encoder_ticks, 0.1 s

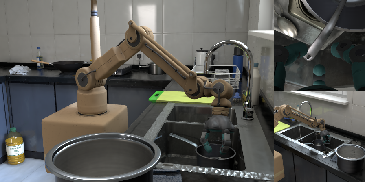R joints 20 56 125 -21 84 -17, 663 -317 138, -2 -37 -93, 100 -4 0, 42, tips 0 -32 120, 27 16 119, -27 16 120. Torso joints 17. Camera 652 -1364 569, -26 94 -21, 96 27 -2
2280,2688,3465,1810,2998,1853,42,0,-32,120,27,16,119,-27,16,120,17

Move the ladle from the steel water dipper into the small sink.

2287,2711,3483,1811,2995,1846,42,0,-31,120,28,16,120,-28,16,120,18
